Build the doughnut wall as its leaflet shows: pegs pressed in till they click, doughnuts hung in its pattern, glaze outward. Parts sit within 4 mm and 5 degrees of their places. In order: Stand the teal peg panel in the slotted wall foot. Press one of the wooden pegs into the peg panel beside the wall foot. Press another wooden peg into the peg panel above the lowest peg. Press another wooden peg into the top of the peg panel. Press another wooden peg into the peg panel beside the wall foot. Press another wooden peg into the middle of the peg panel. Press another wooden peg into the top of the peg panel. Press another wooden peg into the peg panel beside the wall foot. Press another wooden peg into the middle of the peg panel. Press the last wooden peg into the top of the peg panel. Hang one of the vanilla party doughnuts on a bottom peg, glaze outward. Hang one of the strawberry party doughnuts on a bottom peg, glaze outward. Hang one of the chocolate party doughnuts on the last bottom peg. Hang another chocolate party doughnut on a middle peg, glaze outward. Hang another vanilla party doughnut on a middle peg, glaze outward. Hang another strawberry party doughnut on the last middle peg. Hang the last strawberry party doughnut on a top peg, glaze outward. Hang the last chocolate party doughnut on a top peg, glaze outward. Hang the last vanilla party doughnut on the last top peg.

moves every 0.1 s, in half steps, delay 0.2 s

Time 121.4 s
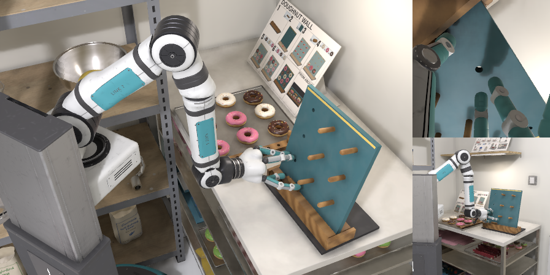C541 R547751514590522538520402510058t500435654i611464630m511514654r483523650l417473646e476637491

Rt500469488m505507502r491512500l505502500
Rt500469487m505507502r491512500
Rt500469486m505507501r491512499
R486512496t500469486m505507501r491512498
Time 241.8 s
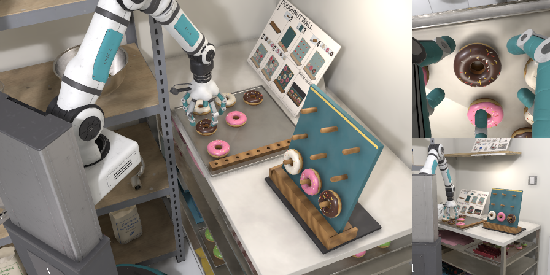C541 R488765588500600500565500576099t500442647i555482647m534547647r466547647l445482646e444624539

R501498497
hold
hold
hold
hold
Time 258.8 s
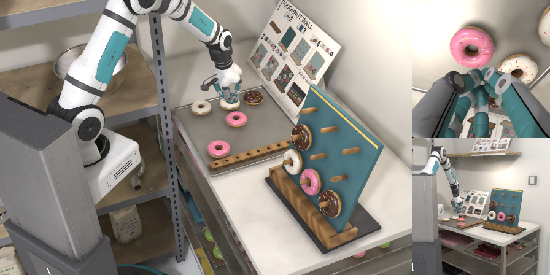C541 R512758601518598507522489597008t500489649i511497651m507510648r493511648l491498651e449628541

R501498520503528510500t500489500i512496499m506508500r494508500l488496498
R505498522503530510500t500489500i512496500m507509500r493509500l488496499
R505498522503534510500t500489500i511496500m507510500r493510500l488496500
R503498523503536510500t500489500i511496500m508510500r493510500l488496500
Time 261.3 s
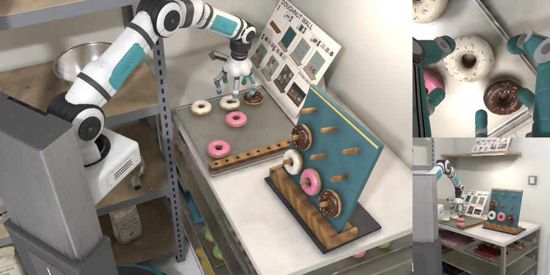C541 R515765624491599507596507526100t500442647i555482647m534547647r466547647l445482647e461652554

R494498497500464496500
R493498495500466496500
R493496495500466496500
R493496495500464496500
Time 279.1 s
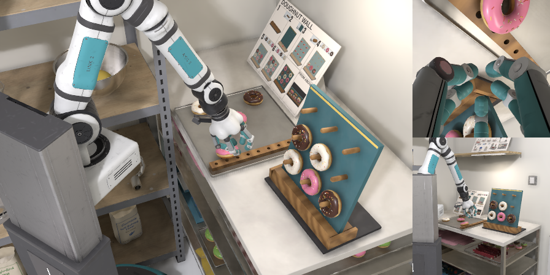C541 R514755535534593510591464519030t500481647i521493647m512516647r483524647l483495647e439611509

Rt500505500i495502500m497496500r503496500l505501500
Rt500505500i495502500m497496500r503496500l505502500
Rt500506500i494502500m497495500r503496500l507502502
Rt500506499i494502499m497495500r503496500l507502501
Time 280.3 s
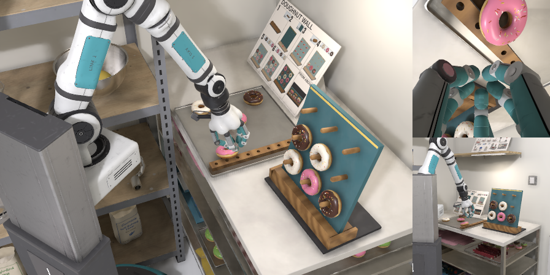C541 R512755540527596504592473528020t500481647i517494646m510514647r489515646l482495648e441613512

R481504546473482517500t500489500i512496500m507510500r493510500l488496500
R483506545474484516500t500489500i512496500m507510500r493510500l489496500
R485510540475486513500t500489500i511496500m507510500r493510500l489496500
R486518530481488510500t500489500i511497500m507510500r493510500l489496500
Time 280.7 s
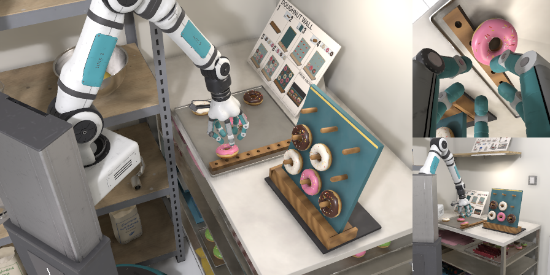C541 R508756550515598488589492544048t500467647i530490647m519526647r481526647l469490647e444616521

R490528519488492507500t500488500i511497500m507510500r493510500l488496500
R494528510493496504500t500489500i511497500m507510500r493509500l488496500
R499516503t500489500i512496500m507510500r493509500l489496500
hold
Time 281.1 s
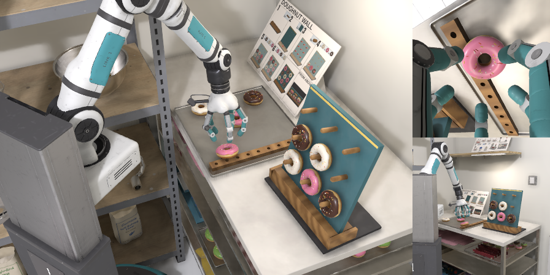C541 R505760557509596474585506552077t500453647i544486647m527537647r473538647l456486647e448622531

hold
hold
R501520493500498496500t500503500i497501500m498497500r502497500l503501500
R500540487500498491500t500505500i495501500m497496500r503496500l505502500
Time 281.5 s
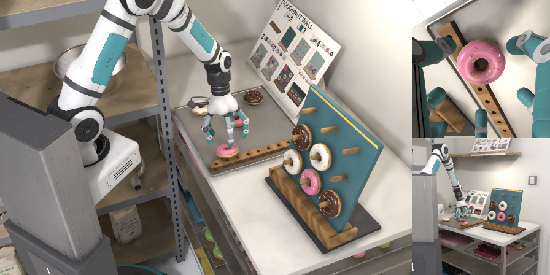C541 R505763557509596473585507552098t500443647i555482647m533546647r467546647l446482647e450624532

R500548484t500505500
R504542486t500505500i495502500m497496500r503496500l505502500
R505532488t500505500i495502500m497496500r503496500l505502500
R502520492t500505500i495502500m497496500r503496500l505502500
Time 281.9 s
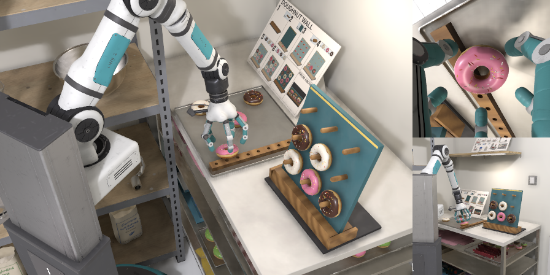C541 R505770556512595473585504553091t500447647i551483647m531544647r469543647l449483647e452627534

R500510496t500505500i495502500m497495500r503496500l505502500
Rt500505500i495502500m497495500r503495500l505502500
Rt500505500i495502500m497495500r503495500l505502500
Rt500505500i495502500m496495500r504495500l506502500
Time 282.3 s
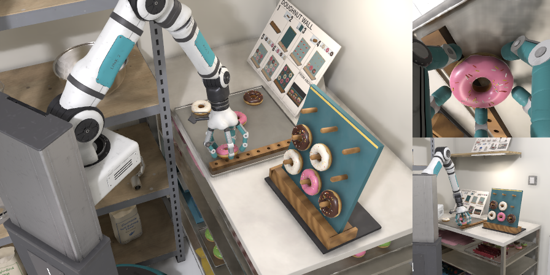C541 R506775554512595473585504553080t500453647i546485647m528539647r472539647l455485647e455629536

Rt500501499i499500499m499499499r501499499l501500499
Rt500503499i496501499m497496499r503496499l504501499
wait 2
R501478497m498497499
R502456495
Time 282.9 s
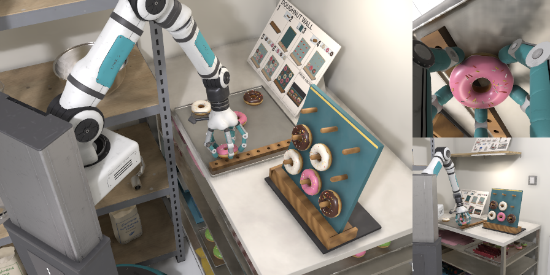C541 R506775554513595473585504553072t500456647i543486647m526536647r474536647l458486647e455629536

R506440486504498495500
R513434473510496493500
R526438450516492487500
R539448429522490482500
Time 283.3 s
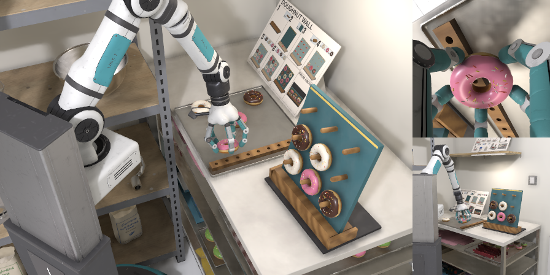C541 R507767553514596474584502554072t500456647i543486647m526535647r474536647l459486647e451625532

R546458417524490478500
R547464414524490476500
R547466414523490474500
R550466415523492472500
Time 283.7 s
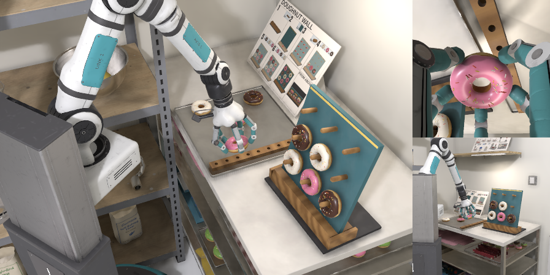C541 R514756540527596490580484558072t500456647i542486647m526535647r474536647l459487647e444615517

R549464413522492470500
R550464410520492469500
R551462409517494468500
R552460411517494468500
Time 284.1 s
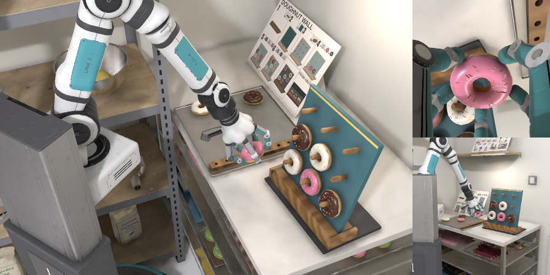C541 R525749522546588508570458558072t500456647i542487647m526535647r474535647l459487647e439611504

R552462411516492466500
R551466412514492467500
R550466415514492467500
R549466417512490467500
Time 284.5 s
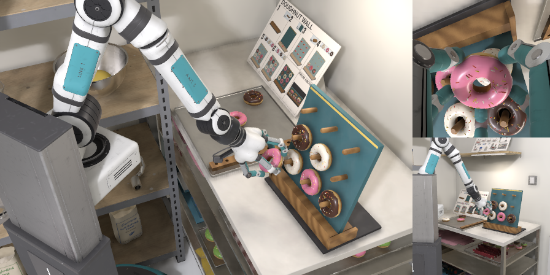C541 R536741504564573522554436555072t500456647i542487647m526535647r474535647l460487647e440611494

R547470418509488466500
R546472421509488466500
R546472428509488466500
R545474435507486467500
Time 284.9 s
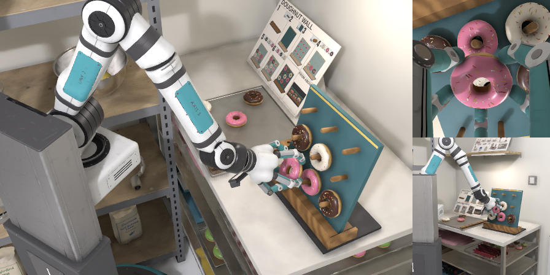C541 R547734486578554533532421552072t500456647i542487647m526535647r474535647l460487647e447615483

R544480447505488470500
R545486460503490476500
R542492482502492483500l501501499
R538498498501496488500
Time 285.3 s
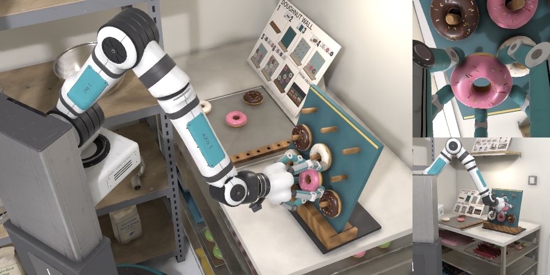C541 R557729472584533543508414550072t500456647i542487647m526535647r474535647l460487647e455623471

R522500504
hold
hold
hold
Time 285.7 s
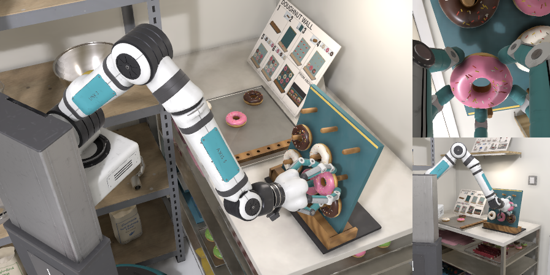C541 R565728470585525547498413549072t500456647i542486647m526535647r474535647l459487646e461629468

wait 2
R497500504
hold
R497498504
hold
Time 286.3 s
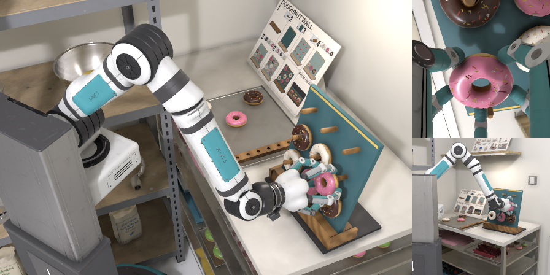C541 R565728470585525547498413549071t500456647i542486647m526535647r474535647l458487646e461629468

hold
hold
R508500507r501498499l504501500
R520500512
R527504517
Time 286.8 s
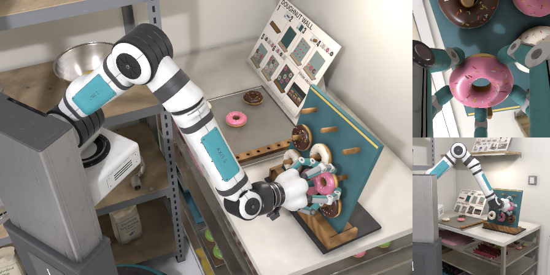C541 R565728470585525547498413549071t500457647i542486647m526535647r475534647l458486646e461629468

R529504516
R527506517
R527506517
R524506515
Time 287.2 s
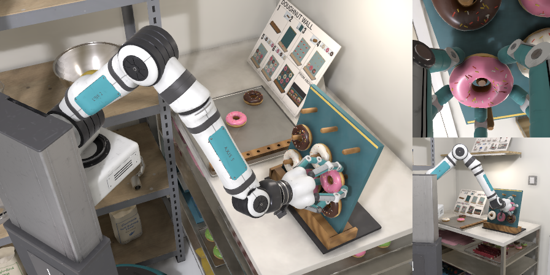C541 R571729473585525547498413549071t500457647i542486647m526535647r474534647l458486647e464631469

R520506512
R514504509
R509502504
R504500503
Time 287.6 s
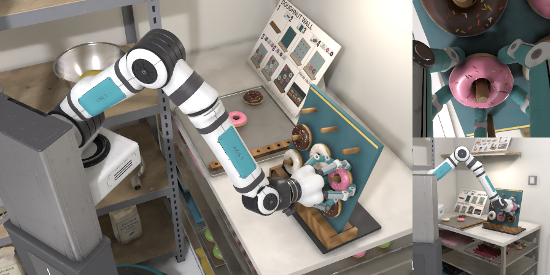C541 R576731476585525547498413549071t500456647i542486647m526536647r474535647l458486647e467633470

hold
hold
Rt500501500i499501500m499499500r501499500l502500500
R499502503t500501500i500500501m500500501r500500501l501500500
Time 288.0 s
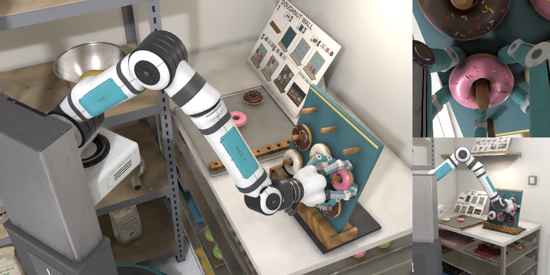C541 R577731476585525547498413549071t500457647i542486647m526536647r474534646l458487647e468634471

R498500501500498500500t500499500i501500500m500501500r500501500l499500500
Rt500499500m500501500r499501500
R496498500t500498500i501499500m501501500l498500500
R493498499i501499500m501501500r499501500l498499500
R489496497t500495500i504498500m503504500r497504500l495498500
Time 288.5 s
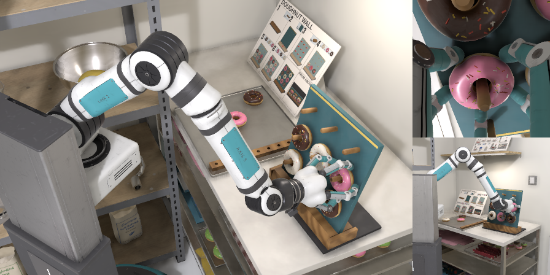C541 R578732476585525547498413549074t500455647i544486647m527537647r474535647l458486647e468635470

R483494493t500492500i507498500m505506500r495507500l492497500
R471490488t500490500i510497500m506508500r494509500l490497500
R458486481t500492500m505507500r495508500l491497500
R440484480499502503500t500495500
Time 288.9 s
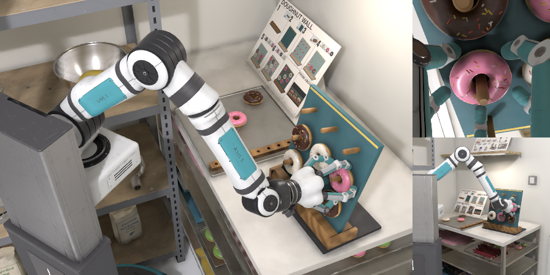C541 R575731475585525547498413549085t500449647i548484647m530541647r470540647l452484647e467634470

R425484488498504505500
R426488526494508514500
R432494568490512524500
R438498596487512527500
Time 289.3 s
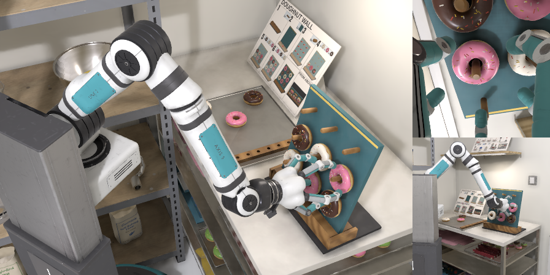C541 R562728472585528545502414550099t500442647i554482647m534546647r466546647l445482647e460627469

R442498603486510528500
R445498602485508526500
R444498600485506524500
R447500601485502524500
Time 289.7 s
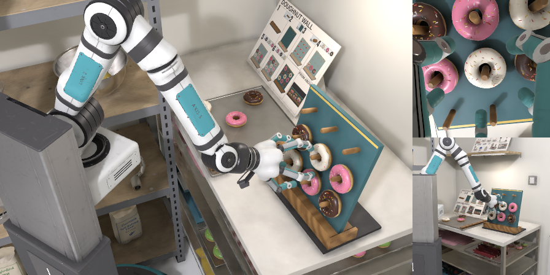C541 R549729491581548534523421557099t500442647i554482647m534547647r466546647l445482647e447615484

R450502601485500524500
R453506602487500523500
R455508603488500524500
R458514604488498524500
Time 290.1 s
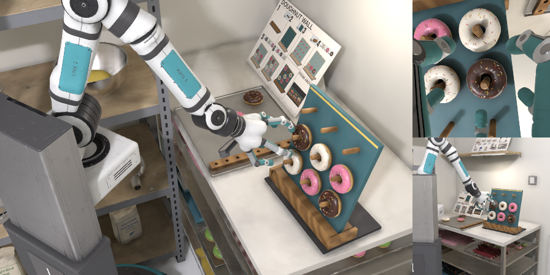C541 R538729513572564526537433564099t500442647i554482647m534547647r466546647l445482647e433608496

R462520604489498526500
R467526604489498526500
R471530604487498527500
R472536605488500529500
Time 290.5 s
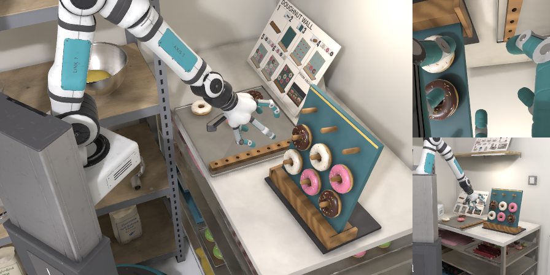C541 R529733535558579520548446570099t500442647i554482647m534547647r466546647l445482647e428607502

R473540607489500531500
R478540607489502531500
R480540603489504531500
R482540602491504530500
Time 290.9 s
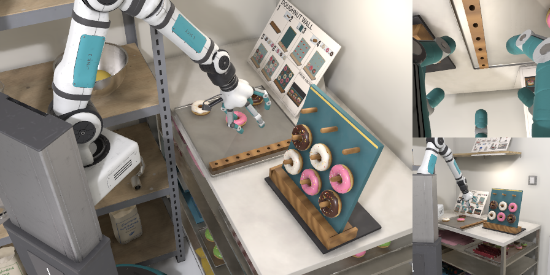C541 R524741557540591512558464574099t500442647i554482647m534547647r466546647l445482647e435610512

R481540601491504530500
R481540601494506531500
R481540596495508530500
R482542582495506525500
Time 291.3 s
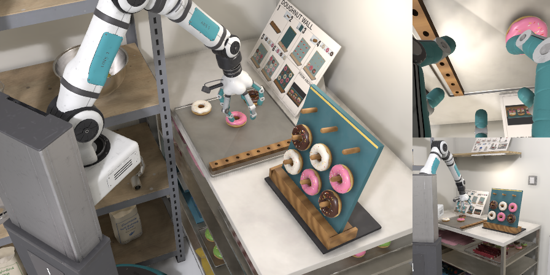C541 R519750579519598503566484573099t500442647i554482647m534547647r466546647l445482647e446620527

R485544565497504520500
R491544539500502513500
R495540516501502506500
R497524504
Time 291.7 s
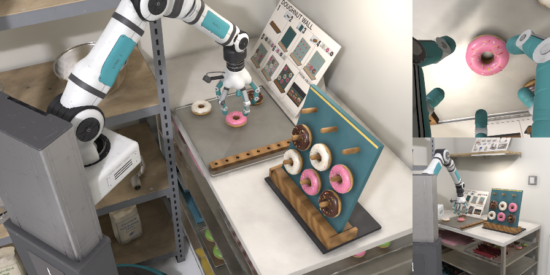C541 R515760596502600499571499570099t500442647i554482647m534547647r466546647l445482647e455633541

hold
hold
hold
hold
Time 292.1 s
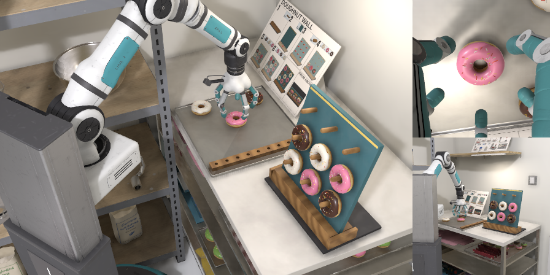C541 R515764598501600500571500570099t500442647i554482647m534547647r466546647l445482647e457637544

hold
R500498496
R502498495
hold
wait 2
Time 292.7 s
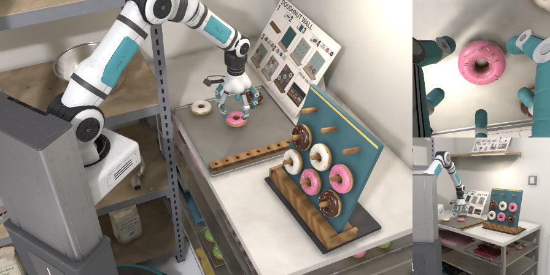C541 R515764597501600500571500570099t500442647i554482647m534547647r466546647l445482647e457637543

R499518498501500502500t500504500i497501500m498498500r502497500l503501500
R499538498t500505500i495502500m497497500r503496500l504501500
R500550500t500505500m497496500l504501500
R500546500t500505500i495502500m497496500r503496500l505502500
R499534498t500505500i495502500m497496500r503496500l505502500
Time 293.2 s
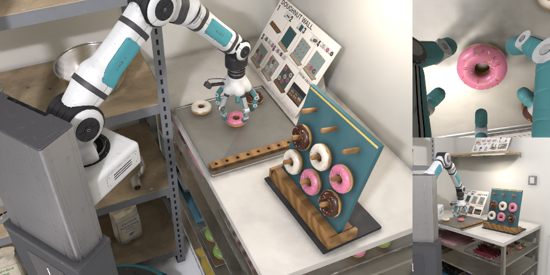C541 R515769597500600500572500570095t500445647i552483647m533545647r468545647l446483647e459639544

R499520498t500505500i494502500m497496500r503496500l505502500
R499508498t500505500i494502500m497495500r503496500l505502500
R499502498t500505500i494502500m497495500r503496500l505502500
Rt500505500i494502500m496495500r503496500l505502500
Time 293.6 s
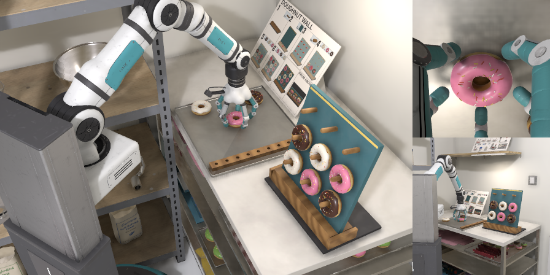C541 R515776597500600500571500570083t500451647i547485647m530541647r471540647l452484647e461643547

Rt500506500i494502500m496495500r503496500l506502500
Rt500503500i499500500m496495500r500499500l506502500
Rt500502499i495501498m497496499r503497499l504501499
Rt500502499i495502498m497496498r503496499
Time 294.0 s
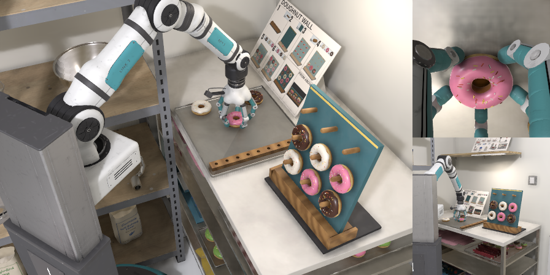C541 R515777597500600500571500570073t500457647i541487648m526536648r473537647l457486647e461644547

Rt500503499
R499496498
R501480497m498497499r503497499
R500458496
R502440487501498497500
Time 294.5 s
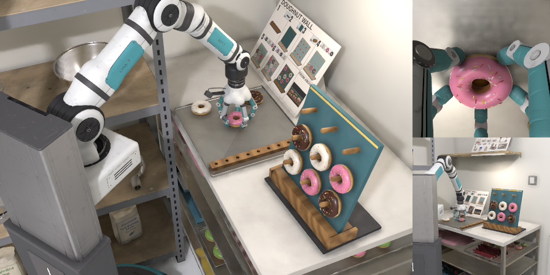C541 R515777597500600500571500570073t500457647i540487647m526535647r473537647l457486647e461644547

R506430477502498492500
R512428455507496483500
R518430436511494474500
R520438423513494468500
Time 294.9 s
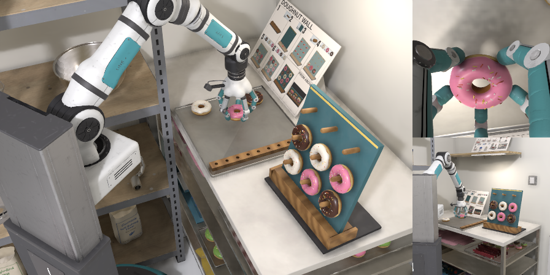C541 R516766595502600501571497571072t500457647i540487647m526536647r473536647l458486647e458636542

R521444421513494468500
R523446420514494467500
R525446419514494467500
R522446418514494467500
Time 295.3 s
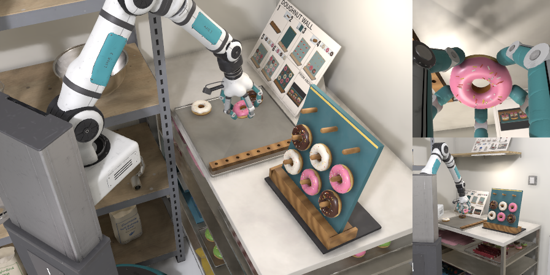C541 R521753580523597510565477573072t500457647i540487647m526535647r473536647l458486647e448621529

R522446418514496467500
R522446418514498467500
R525448419515498469500i498501499m497497499l503501499
R526446416516498466500
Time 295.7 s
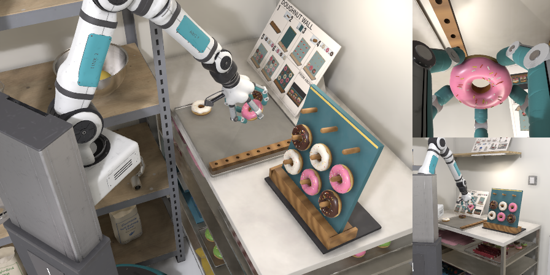C541 R526741564545586522553454571072t500457647i539487647m526535647r474536647l458487647e438612515

R526444413516498466500
R526442413514500467500
R527444415514500467500
R527446415514502467500
